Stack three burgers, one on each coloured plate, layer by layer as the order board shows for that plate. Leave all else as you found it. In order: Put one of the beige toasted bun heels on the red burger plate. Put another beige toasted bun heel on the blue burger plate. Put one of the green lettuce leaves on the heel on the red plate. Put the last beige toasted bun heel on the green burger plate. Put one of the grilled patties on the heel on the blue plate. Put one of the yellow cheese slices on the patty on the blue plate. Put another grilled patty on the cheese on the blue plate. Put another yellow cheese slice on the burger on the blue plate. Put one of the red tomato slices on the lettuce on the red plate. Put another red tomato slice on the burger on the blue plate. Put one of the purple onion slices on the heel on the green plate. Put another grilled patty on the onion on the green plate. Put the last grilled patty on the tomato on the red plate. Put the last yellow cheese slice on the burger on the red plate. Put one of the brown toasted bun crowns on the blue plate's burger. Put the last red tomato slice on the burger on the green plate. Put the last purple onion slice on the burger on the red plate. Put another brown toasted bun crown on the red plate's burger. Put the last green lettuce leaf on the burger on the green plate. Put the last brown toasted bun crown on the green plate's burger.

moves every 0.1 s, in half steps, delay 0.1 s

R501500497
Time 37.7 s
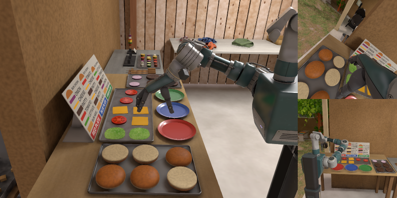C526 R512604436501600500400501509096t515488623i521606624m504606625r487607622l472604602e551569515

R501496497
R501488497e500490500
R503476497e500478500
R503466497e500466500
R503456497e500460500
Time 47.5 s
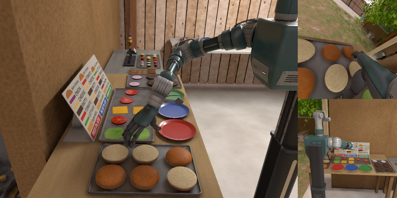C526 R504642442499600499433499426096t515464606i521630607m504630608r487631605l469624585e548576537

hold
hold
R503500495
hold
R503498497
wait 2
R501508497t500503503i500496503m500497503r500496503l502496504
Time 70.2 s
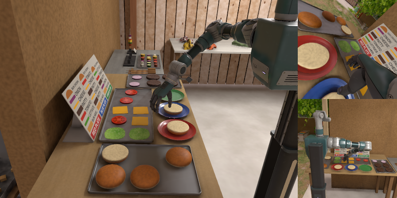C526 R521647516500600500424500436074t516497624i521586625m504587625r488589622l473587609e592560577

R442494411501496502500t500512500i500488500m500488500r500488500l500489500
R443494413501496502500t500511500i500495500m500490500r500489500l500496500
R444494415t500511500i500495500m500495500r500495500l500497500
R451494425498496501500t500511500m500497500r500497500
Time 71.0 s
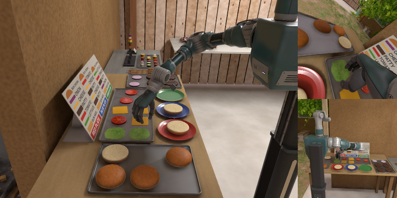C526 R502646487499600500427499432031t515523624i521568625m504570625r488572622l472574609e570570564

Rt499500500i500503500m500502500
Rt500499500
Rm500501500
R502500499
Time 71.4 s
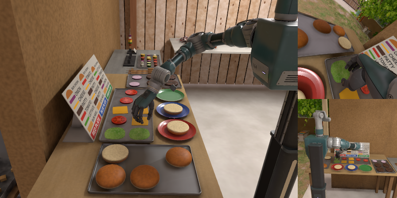C526 R502645487499600500427499432033t515523624i521571625m504572625r488572622l472574609e570570564

R503500501
hold
R503500501
hold
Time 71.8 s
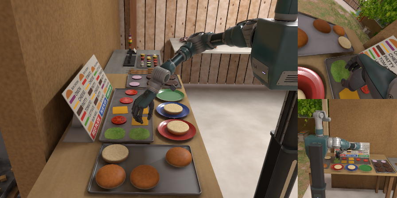C526 R502646488499600500426499432033t515523624i521571625m504572625r488572622l472574609e570570564

hold
R503518495e494502495
R503538495
R501552496
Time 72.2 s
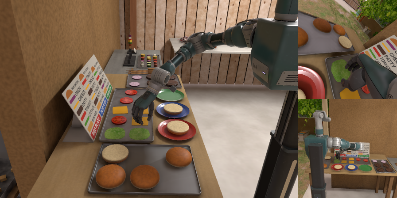C526 R502651488499600500426499432033t515523624i521571625m504572625r488572622l472574609e569571563

R501554497
R501544497
R502530499
R503514497
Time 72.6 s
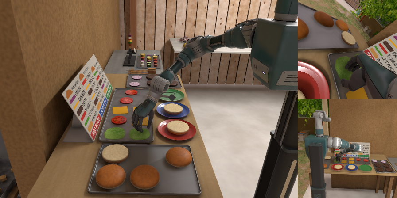C526 R502659488499600500427499432033t515523624i521571625m504572625r488572622l472574609e569576560

R503504497
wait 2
R502506499t500504500i500496500m500496500r500495500l500495500
hold
Rm500496500r500495500l500495500
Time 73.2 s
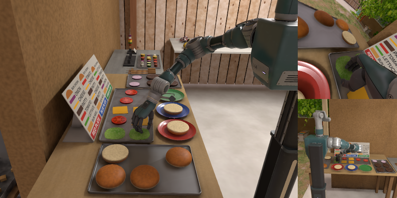C526 R502659488499600500426499432031t515523624i521569625m504568625r488569622l472570609e568576560

Rt500505500i500496500m500496500r500495500l500495500
Rm500496500r500495500l500495500
Rt500505500i500496500m500495500r500495500l500495500
Rt500506500i500496500m500495500r500495500l500495500
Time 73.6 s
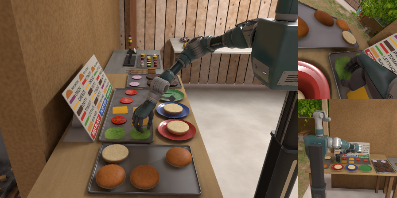C526 R502659488499600500426499432026t515523625i521565625m504564625r488563622l472564609e568576560

Rt500507499i500496500m500495500r500495500l500495500
Rt500508499i500496500m500495500r500495500l500495500
Rt500508499i500496500m500495500r500495500l500495500
Rt500506500i500496500m500495500r500495500l500494500
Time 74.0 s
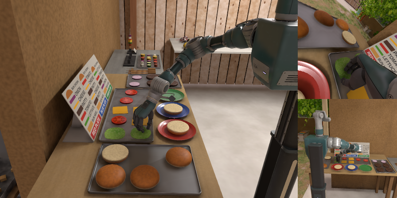C526 R501659487499600500426499432014t515529624i521560625m504557625r488556622l472558609e568576560

Rt500505500i500496500m500495500r500495500l500494500
Rt500505500i500496500m500495500r500495500l501494500
Rt500506500i500495500m500495500r500495500l501495500
Rt500507500i500495500m500495500r500495500
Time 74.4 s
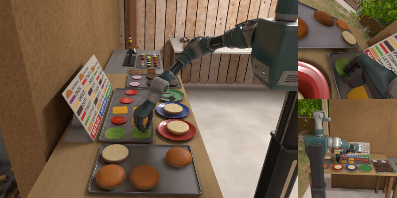C526 R501659488499600499426499432006t515532625i521556625m504552625r488551622l472551610e568576560

R504506499t500508500i500495500m500495500
R503496497t500509499i500495499
R503482497t500510499i500494499
R501462497i500498500
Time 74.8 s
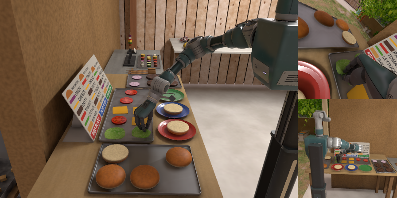C526 R502658488499600500427499432000t515536626i521552626m504549627r488547622l473549609e569575561

R502444499t501511497i500495499m501496498
R504436499t501516495i499491497m501495497
R504434499t501518494i499490497m501494497
R503444497
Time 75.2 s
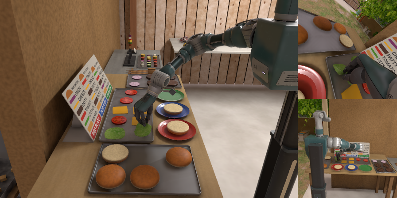C526 R502646488499600500427499432000t515537626i522552626m504550627r488547622l473549609e570570564

R501458497e501476508
R501478497
hold
R503498497
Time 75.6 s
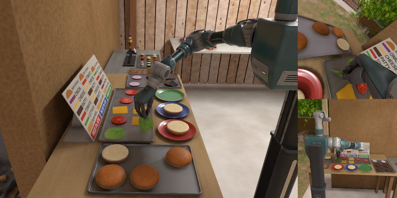C526 R502640488499600500427499432000t515538626i522552626m504550627r488547622l473549609e570567565

hold
hold
Rm500493496
hold
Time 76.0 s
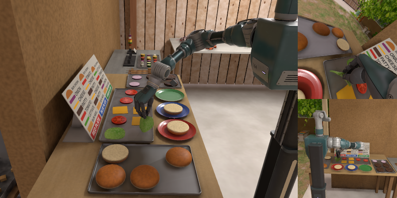C526 R502640488499600500427499432000t515538626i522553626m504550627r488547622l473549609e570567565

R516498497t501516495
R538494494t501515495i499491497
R568488489t501514495i499492497m501494497
R592482486t501513496
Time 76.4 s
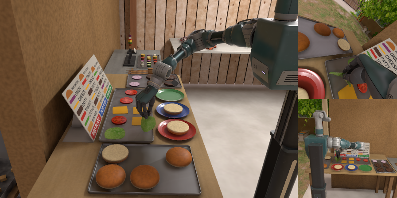C526 R506639487499600500426499432000t515538626i522552626m504550627r488547622l473549609e573567567

R607484487502500499500
R610492490
R606510502
R595534520t501513496
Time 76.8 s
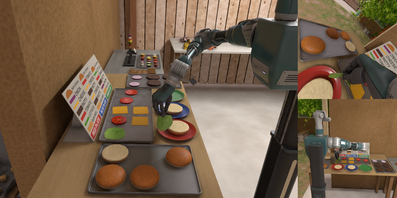C526 R531637486499600500426499432000t515537626i522551626m504550627r488547622l473549609e585566573

R581554537
R566564544499500498500
R553558540
R536544528
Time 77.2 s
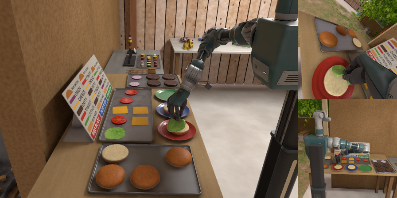C526 R544648494500600500426500432000t515537626i522551626m504550627r488547622l473549609e596565577

R521526514i499494498
R510510505
hold
hold
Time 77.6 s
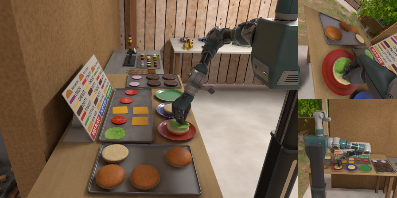C526 R547652497500600500426500432000t515537626i522551626m504550627r488547622l473549609e598565578

R501500497
hold
Ri499494498m500495497r500501500
R501498497t501506498i499501500m499502499r499507501l498506501
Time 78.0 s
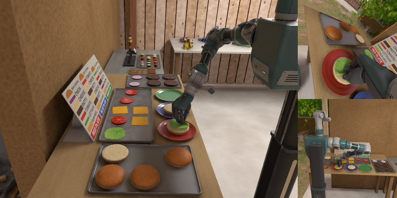C526 R547652497500600500426500432000t515537626i522551626m504550627r488547622l473549609e598565578

R501494497t500491499i500517502m499512500r499519501l497517502
R501490497t500479499i499523500m500522499r499527500l500528500
R501484497t500477499i500525499m501525500r500519500
R501474497t500485499m501516499r501509499
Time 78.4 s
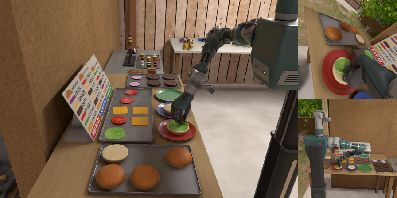C526 R547651497500600500426500432027t515525625i521568628m503566626r487569623l471571611e599564578

R502464499i500507498m500508499r501507499l501507499
R504458499t500499500m500502499
R503460497
R503472497
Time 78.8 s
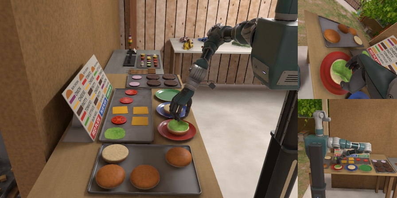C526 R547643497500600500426500432048t515515624i521578625m504578625r488579622l472581609e600560580

hold
hold
hold
R479500481500496500500t500495500i500505500m500505500r500505500l500504500e475508493
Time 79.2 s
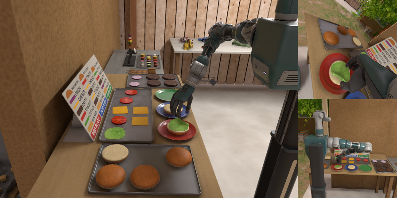C526 R547641497500600500426500432048t515515624i521578625m504578625r488579622l472581609e601559580

R457502465500494500500t500490500i500510500m500510500r500510500l501507500e448522483
R433504448500490500500t500485500i500515500m500515500r500515500l501510499
R420504439500490500500t500483500i500516500m500517500r500515500l500511497
R412502434501490502500t500483499i500516499m500517500r500514500l499514494
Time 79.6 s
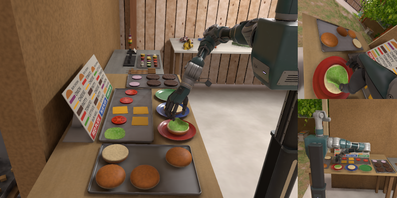C526 R537642490500600500430500429073t515503625i521591625m504591625r488592622l473591609e587566574

R413502431501490502500t500483496i500516496m500517497r500517497l500513493
R413504431501488502500t500484494i500514494m500515495r500516495l500514492
R414504433500486500500r500511495
R414504433500486500500t500495497e417504436
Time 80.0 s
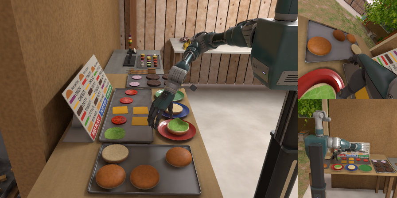C526 R516643474500600500437500422096t515480619i521612620m504614621r487614617l473608600e568571562

R414502433499488503500t501499499i500502499r500502499l499504497
R411502432499488503500t502500500l499504497
R414504433499488503500
R414504433501488502500t499500499
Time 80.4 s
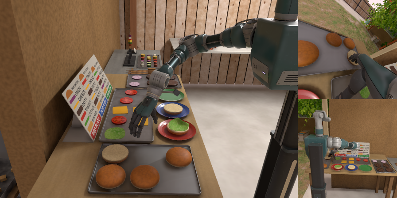C526 R500644461500600500444500417096t516479619i521614619m504615621r487616616l472611598e553572546

R414504433501488502500l500501499
R414502435499490503500
R419502437499490503500
R436502449501492502500
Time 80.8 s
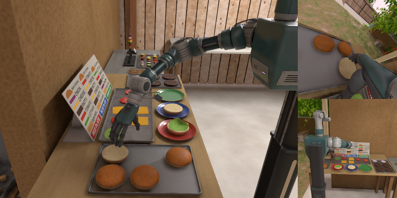C526 R481645448500600499451499413096t515479618i521614619m504615621r487616616l472611598e543575527

R455502464501492502500
R476500483
hold
hold
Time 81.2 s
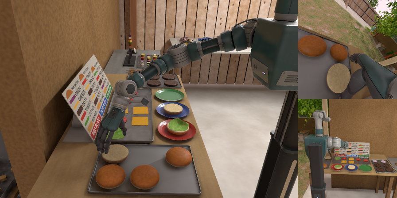C526 R473646441499600499455499411096t515479618i521614619m504615621r487616616l472611598e540576518

R504500499500500500500
hold
hold
R501518497
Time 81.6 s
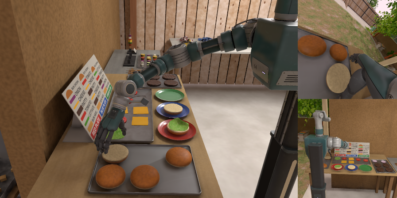C526 R473646441499600499455499411096t515479618i521614619m504615621r487616616l472611598e540576518

R501538497
R503552497e505524475
R502552499e504524473
R502544499
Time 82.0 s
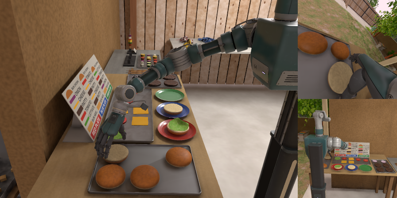C526 R473655441499600499455499411096t515479618i521614619m504615621r487616616l472611597e541580513

R502532499
R503514497
hold
hold
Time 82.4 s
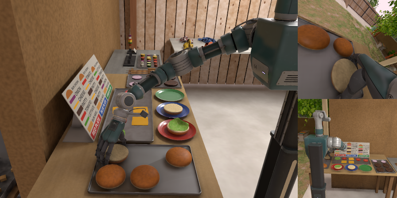C526 R473660441499600499455499411096t515479618i521614619m504615621r487616616l472611597e542583511

R502498499
Rt500502502i500498502m500497502r500497502l500492506
R501500497t500508505i500493505m500491505r500492505l500490506
Rt500511506i500488506m500487504r500488505
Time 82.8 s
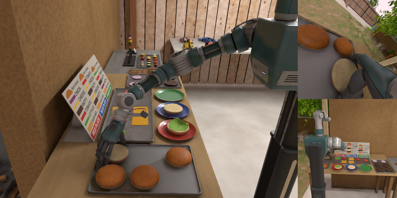C526 R472660441499600499455499411096t515481620i521612621m504611623r487612619l473603603e542583511

R504500499t500511504i500492503m500494502r500489503
Rt500506502i500494502m500495501r500496501
Rm500496501r500498500
Ri500497501l499503499
hold
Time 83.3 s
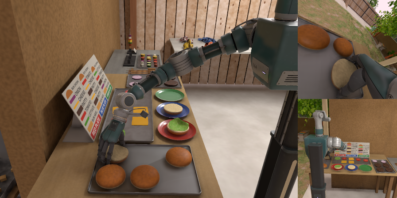C526 R472660441499600499455498411096t514490624i521603625m504605625r487602622l473598605e542583511

Rt501503501m500499501r500499500l499502499
Rt501508502i500496501m500498500r500495500l500497501
Rt500509502
Rr500497500
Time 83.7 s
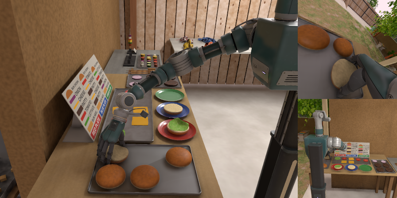C526 R472659441499600499455498411095t515493624i521601625m504604625r488599622l472598605e542583511

Ri500497500
Rt500504501m500498501r500499500l500500501
Rt500503500i500499500
Rt500502500
R504500499t500501500m500499500r500499500
R504496499l500499501
